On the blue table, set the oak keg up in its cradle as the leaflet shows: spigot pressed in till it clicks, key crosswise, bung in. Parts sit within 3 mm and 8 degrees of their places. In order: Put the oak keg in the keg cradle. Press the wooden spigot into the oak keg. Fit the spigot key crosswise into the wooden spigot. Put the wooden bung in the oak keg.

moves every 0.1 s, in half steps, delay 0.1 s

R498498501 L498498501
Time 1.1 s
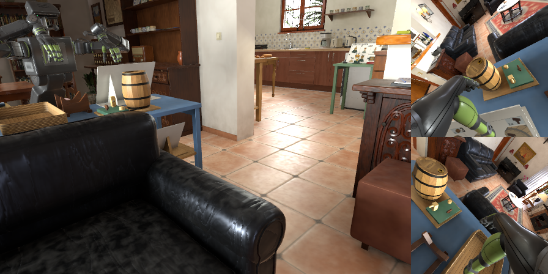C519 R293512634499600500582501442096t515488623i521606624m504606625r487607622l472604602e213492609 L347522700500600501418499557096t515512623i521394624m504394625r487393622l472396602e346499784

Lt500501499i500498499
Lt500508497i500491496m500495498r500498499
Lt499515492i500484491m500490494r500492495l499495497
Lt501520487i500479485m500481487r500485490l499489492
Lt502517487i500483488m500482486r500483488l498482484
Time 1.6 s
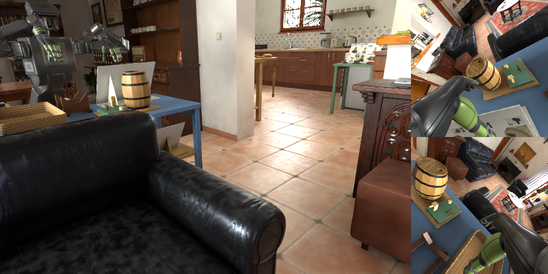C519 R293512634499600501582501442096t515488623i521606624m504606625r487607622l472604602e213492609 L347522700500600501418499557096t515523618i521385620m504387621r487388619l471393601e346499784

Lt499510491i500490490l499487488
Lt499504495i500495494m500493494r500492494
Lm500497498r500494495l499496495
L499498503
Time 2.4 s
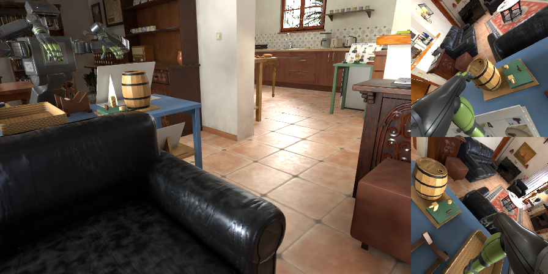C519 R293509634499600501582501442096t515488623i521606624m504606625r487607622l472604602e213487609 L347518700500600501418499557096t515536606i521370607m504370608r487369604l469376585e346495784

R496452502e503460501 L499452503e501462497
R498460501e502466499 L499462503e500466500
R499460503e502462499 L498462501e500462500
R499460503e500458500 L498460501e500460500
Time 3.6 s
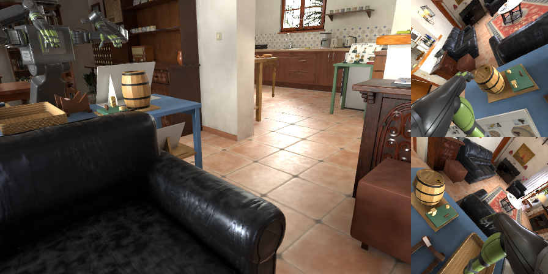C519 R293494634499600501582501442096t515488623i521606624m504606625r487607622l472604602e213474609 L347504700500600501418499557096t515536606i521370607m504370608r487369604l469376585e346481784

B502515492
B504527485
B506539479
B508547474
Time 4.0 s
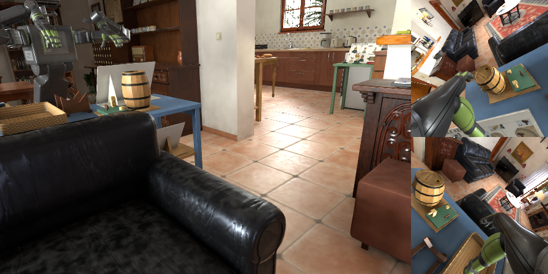C519 R296494639500600501579501439096t515488623i521606624m504606625r487607622l472604602e216473618 L352503702500600501420499561096t515536606i521370607m504370608r487369604l469376585e355481787

B509553471
B509556469
B509555469
R493500499 B509552471
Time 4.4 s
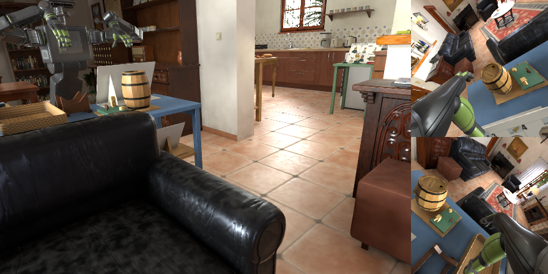C519 R305494651499600500573501432096t515488623i521606624m504606625r487607622l472604602e222474636 L367504709500600501426499568096t515536606i521370607m504370608r487369604l469376585e377481792

B508546475
B506537480
B504527485
B502516491
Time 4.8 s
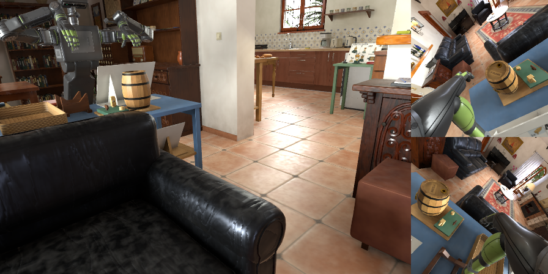C519 R312494659499600500569501427096t515488623i521606624m504606625r487607622l472604602e227474649 L377504712500600501431499572096t515536606i521370607m504370608r487369604l469376585e392481794

hold
hold
hold
hold
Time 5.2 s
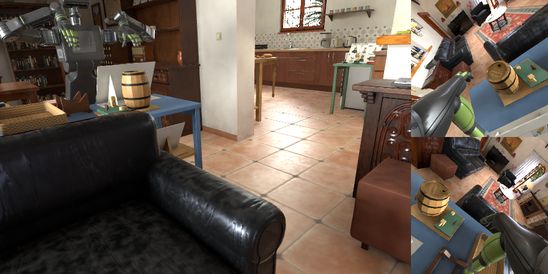C519 R311494658500600501568501427096t515488623i521606624m504606625r487607622l472604602e227474650 L376503712500600501432499573096t515536606i521370607m504370608r487369604l469376585e393481794

hold
hold
hold
hold
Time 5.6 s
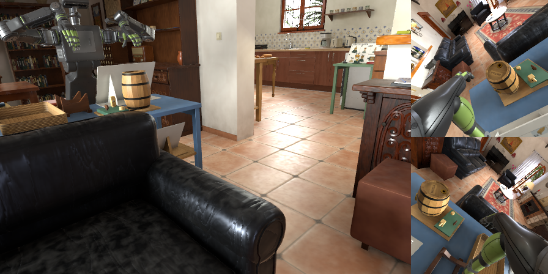C519 R312494659499600501568501427096t515488623i521606624m504606625r487607622l472604602e228474650 L377504712500600501431499573096t515536606i521370607m504370608r487369604l469376585e393481794

hold
L506508484500494500500
L518522462500486500500
L532538434500476500500
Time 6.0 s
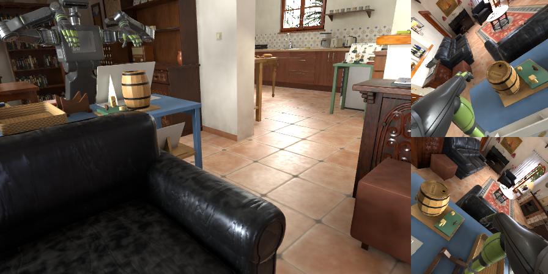C519 R311494659499600501568501427096t515488623i521606624m504606625r487607622l472604602e228474650 L379506708500600501428499569096t515536606i521370607m504370608r487369604l469376585e393482790

L541550415500468500500
L546556406500466500500
L546554404500464500500
L541554404497462499500e456508403
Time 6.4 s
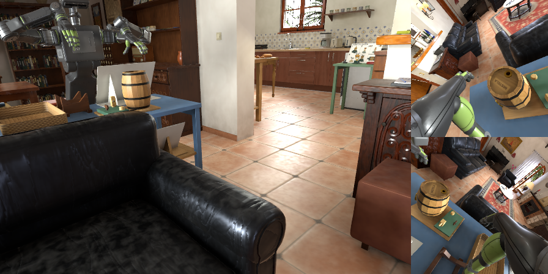C519 R312494658499600501568501427096t515488623i521606624m504606625r487607622l472604602e228474650 L390518688498600502413498549096t515536606i521370607m504370608r487369604l469376585e387487772

L533552410497462499500
L512544421497460499500
L489542435499460498500
L480542459499470498500
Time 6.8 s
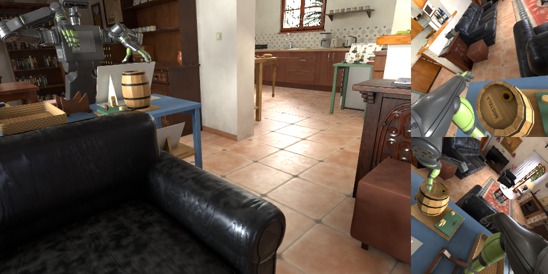C519 R311494658499600501568501427096t515488623i521606624m504606625r487607622l472604602e227474650 L393529669498600501402498521096t515536606i521370607m504370608r487369604l469376585e374488751

L482544479499480498500
L493538494
L499528503
L500514504
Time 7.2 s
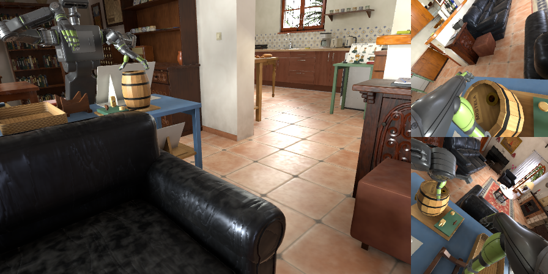C519 R311494659499600501568501427096t515488623i521606624m504606625r487607622l472604602e228474650 L391537666499600501401498512096t515536606i521370607m504370608r487369604l469376585e369492747

L499504503498500501500
L499498503
hold
L500498504t500496504i500506505m500506505r500506505l502506506
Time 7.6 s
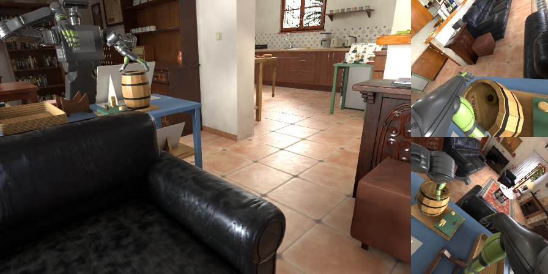C519 R311494658500600501568501427096t515488623i521606624m504606625r487607622l472604602e227474650 L391538666498600500401498512096t515536606i521370607m504370608r487369604l469376585e369492747

L501504506t500488510i500512510m500512510r500512510l502511511
L502508506501498497500m500512509r500512510l502512511
L502504506t500490507i500511509m500513509r500512509l500506505
L500502504500500500500t500493505i500501500m500502500r500504502l500498498
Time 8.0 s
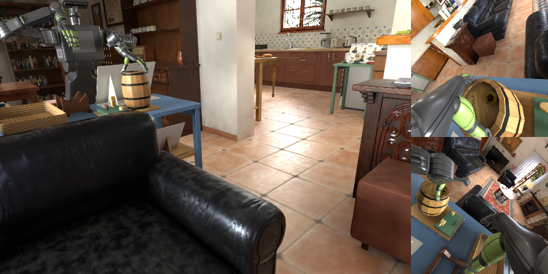C519 R311494659500600501568501427096t515488623i521606624m504606625r487607622l472604602e228474650 L391539667500600501401500511096t515529613i521379616m504378617r487382615l472391599e369493747

Lt500499499r500502501
Lt499498499
Lt499498500i499504502m500505502l499498499
Lt500496502i499505503l499499500
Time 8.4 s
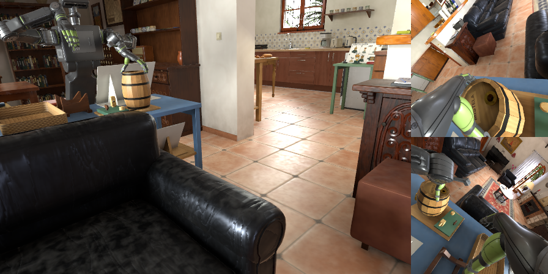C519 R311494658499600501568501427096t515488623i521606624m504606625r487607622l472604602e228474650 L391539666499600501401499511096t515528614i521379614m503377615r487381615l473389598e369493747

Lm501506503r501503501
Lt499497502i500506503r501504501
Lt498496502m501507502
hold
Lt497494503i499507504m500507503r501503501
L500502504500506500500
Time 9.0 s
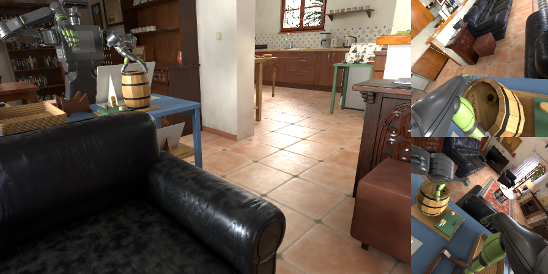C519 R311494659500600501568501427096t515488623i521606624m504606625r487607622l472604602e228474650 L391539667499600501401499511096t516526615i521379615m504378616r487382615l472390599e369493747

L500500504500514500500t497493503i499508504m501508503
L499500503500524500500t495492504i500509504
L499500503500532500500t493491504
L499500503500538500500t492490504i501509504m502508502r501504502
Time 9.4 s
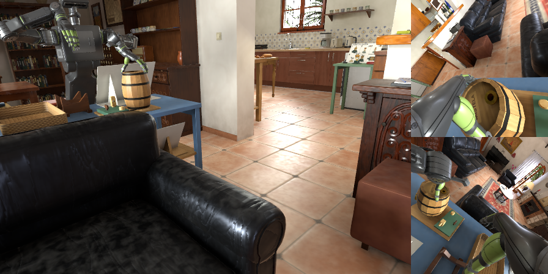C519 R311494658499600501568501427096t515488623i521606624m504606625r487607622l472604602e228474650 L391539667500600501403499523096t518526615i520380615m503378617r487382615l472390599e372494750

L499500503500538500500t492489504i501509504e523500529
L500498504500538500500t494488505i500510504m502509503
L500498504500538500500t495487505r500505502
L499498503498538501500
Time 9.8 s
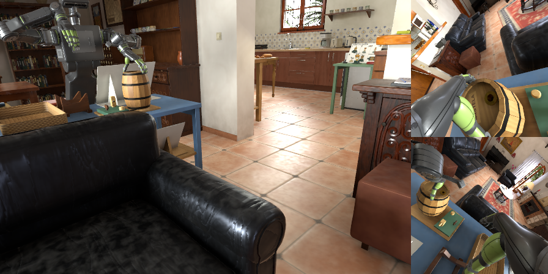C519 R311494658500600501568501427096t515488623i521606624m504606625r487607622l472604602e227474650 L391539667500600502413499549096t515526615i521380616m504378616r488382615l472390598e377494756

L499498503498538501500t496485506i500511505m502510503r500506503
L499498503500536500500
L500498504500536500500t496483506i500512505r500507503
L500498504500536500500
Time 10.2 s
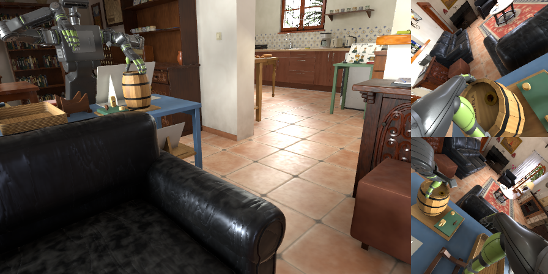C519 R311494659499600501568501427096t515488623i521606624m504606625r487607622l472604602e227474650 L391539667500600502429499571096t515526616i521380616m504378617r488382616l472390598e380495761

L500498504500536500500t497481507i500513505m502511503r500508503e511498515
L499498503500538500500
L499498503500538500500t496480507i500514505m502512503r501509503
L499498503499536503500t495479507
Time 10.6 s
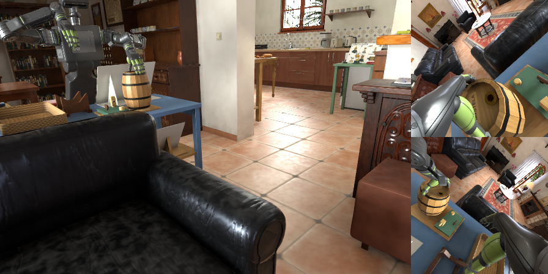C519 R311494659499600501568501427096t515488623i521606624m504606625r487607622l472604602e228474650 L391539667501600502452498587096t516526616i521381616m504378617r488383616l472390598e382495764

L499498503499536503500t495477508i499515506
L500500504500536500500
L498500505500536500500t495475508i499516506m502512503r500509503
L500500504500536500500
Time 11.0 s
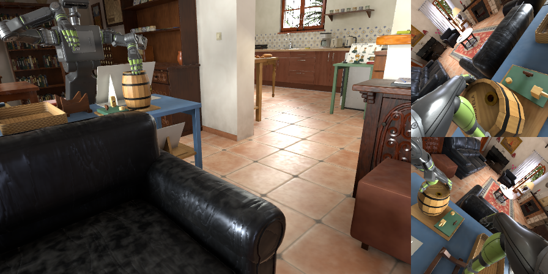C519 R311494659499600501568501427096t515488623i521606624m504606625r487607622l472604602e228474650 L391539667501600502476498597096t515526616i521381616m504379617r488383616l472390598e383496766

L500500504500538500500t496474509m502513504
L500500504500538500500
L497500503500536500500
L497500503502536499500
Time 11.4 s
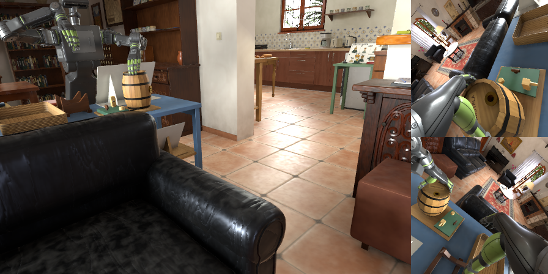C519 R311494659499600501568501427096t515488623i521606624m504606625r487607622l472604602e228474650 L391539667501600502504498600096t515527616i521382616m504379617r487384616l472390598e382496765

L498500505502538499500
L500502504500538500500
L500502504502536499500
L498502505502536499500
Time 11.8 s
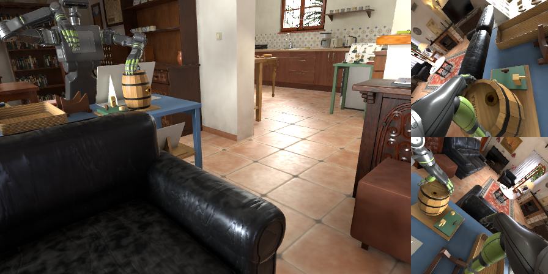C519 R311494659499600501568501427096t515488623i521606624m504606625r487607622l472604602e228474650 L391539667501600502530498595096t516527616i521382616m504380617r487384616l472390598e379496760

L498502505500536500500
L500502504502528499500
L500502504502520499500t495474508i500514505m502511502
hold
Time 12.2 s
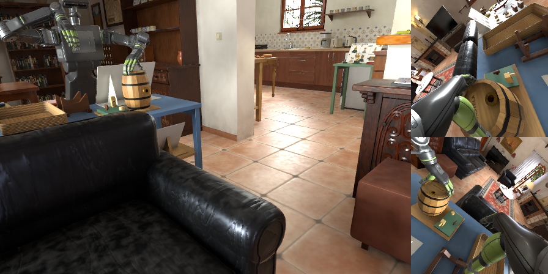C519 R311494659499600501568501427096t515488623i521606624m504606625r487607622l472604602e228474650 L391539667502600502550497587096t516527616i521382616m504380617r487384616l472390598e375493754

hold
Lt493475508m503512503r501509504
hold
L499498503500500500500
Lt492475508r501511504
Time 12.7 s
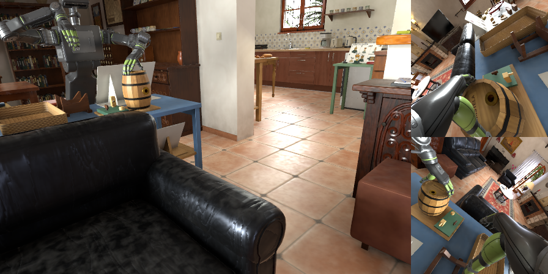C519 R311494659499600501568501427096t515488623i521606624m504606625r487607622l472604602e228474650 L391538667502600502552497585096t516526616i521382616m504379617r487384616l472390598e375493754

hold
hold
L499498503500500500500
hold
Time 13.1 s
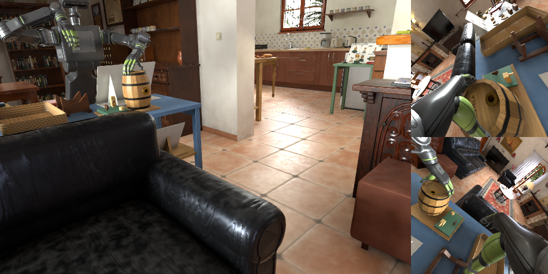C519 R311494659499600501568501427096t515488623i521606624m504606625r487607622l472604602e228474650 L391538667502600502551498586096t514526616i522382616m505380617r488384617l472390598e375493754

Lt494475508m501512503r500512504
hold
Lt496476508i499513505m501511503r500509503
Lt498489505i499506503m501505502r500505502l500499500
Lt500501500i500499500m500499500r500499500
Lt498502498i500498498m500498498r500498498l500498498
Lt502504496i500496496m500496496r500496497l500496497
Lt500508491i500491491m500492491r500486489l500490491
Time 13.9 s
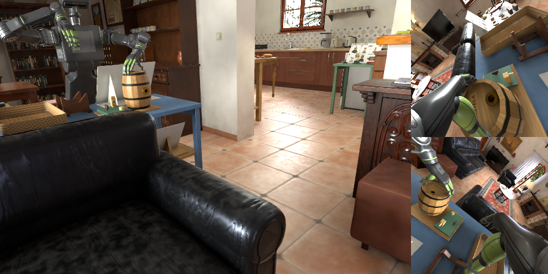C519 R311494659499600501568501427096t515488623i521606624m504606625r487607622l472604602e228474650 L391539667502600502552497586096t515529614i522379614m505377615r488381615l472388596e375493753

Lt498509489i499491492m500492493r500490491l498488488
Lt499505493i499494495r500493494
Lt500501499r500497497
L499494507m499500500l499498497
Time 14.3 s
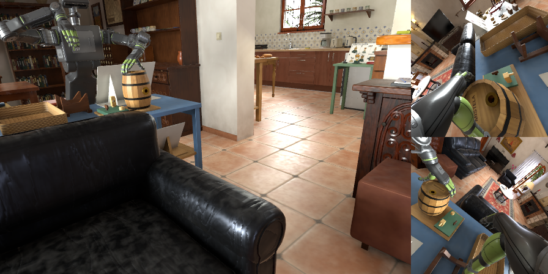C519 R311494658499600501568501427096t515488623i521606624m504606625r487607622l472604602e227474650 L391538667502600502552497586096t514537605i521371607m505369608r488370606l470376585e375493753

L497490508500504500500
L496478506
L497464503
R507502506502502499500 L502458506501496502500
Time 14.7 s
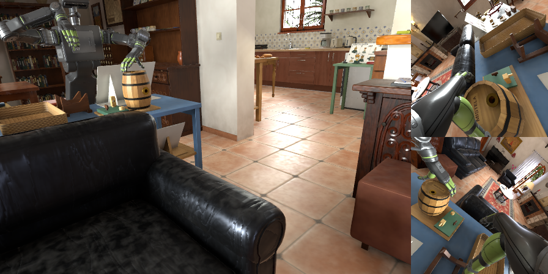C519 R311494658499600501568501427096t515488623i521606624m504606625r487607622l472604602e227474650 L391534667502600502553497585096t515537606i521371607m504370608r488369605l470377586e375491754

R520506511504504498500 L506456508502488506500
R538516518506506499500 L510462513507476512500
R557524526508510499500 L518466516511464519500
R568530532510514498500 L523470518510456524500
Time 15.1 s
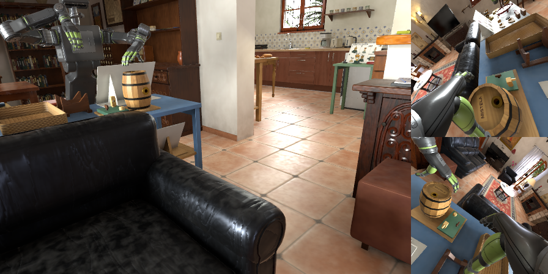C519 R319498662500600505564504423096t515488623i521606624m504606625r487607622l472604602e236475650 L393526669492600506538497593096t515537606i521371607m504370608r488369605l470377586e376487754

R571530533512514497500 L522470521511454526500
R571530533512514497500 L520470522512456523500
R568530532512514497500 L520470522512456523500
R557524526510512498500 L517474519509462520500
